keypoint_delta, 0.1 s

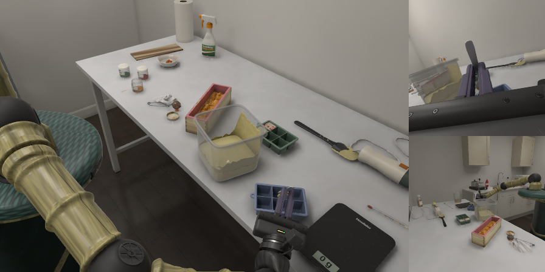R 207 573 484, 33 -26 91, 94 11 -32, 8. Camera 709, 0 63 78, 100 0 0

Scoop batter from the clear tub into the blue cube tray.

R500500500504500499496499501
